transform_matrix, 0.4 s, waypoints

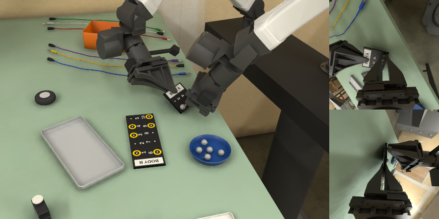R 447 -68 34, -16 86 -49, -25 45 86, 5. L 396 -35 25, 26 -44 -86, -70 53 -48, 13. Camera 777 644 563, -32 -73 -60, -93 38 3
right matrix: -0.956 -0.246 -0.162 0.447 -0.260 0.447 0.856 -0.068 -0.138 0.860 -0.491 0.034; gripper: 0.005
left matrix: -0.669 -0.698 0.257 0.396 -0.723 0.530 -0.443 -0.035 0.173 -0.482 -0.859 0.025; gripper: 0.013

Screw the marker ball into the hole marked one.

right matrix: -0.955 -0.248 -0.161 0.447 -0.261 0.448 0.855 -0.068 -0.140 0.859 -0.492 0.034; gripper: 0.000
left matrix: -0.967 0.028 0.253 0.396 -0.090 0.893 -0.441 -0.034 -0.238 -0.449 -0.861 0.024; gripper: 0.012
